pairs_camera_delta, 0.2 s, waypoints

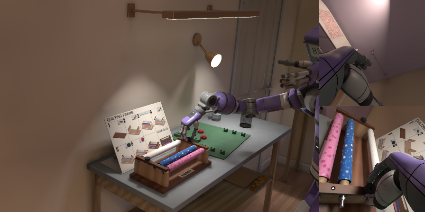R 152 163 1768, -4 95 31, -91 9 -40, 20, tips 15 30 124, 24 65 125, 6 65 125, -10 40 62. L 414 -122 1155, -98 -10 17, 20 -54 82, 96, tips 15 12 123, 21 -106 124, 4 -106 125, -13 -107 122. Base. Camera 805, 4 -95 -30

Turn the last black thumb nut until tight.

R: position x=-1 y=+0 z=-1 rotation rx=-1.8 ry=+27.1 rz=+8.6 grip=-16 thumb thumb_x=+1 thumb_y=+10 thumb_z=-3 index index_x=-1 index_y=-5 index_z=-1 middle middle_x=-1 middle_y=-5 middle_z=-2 ring ring_x=+0 ring_y=+0 ring_z=-2 | L: position x=+0 y=+0 z=+0 | base forward=+0 left=+0 turn_left=+0.0
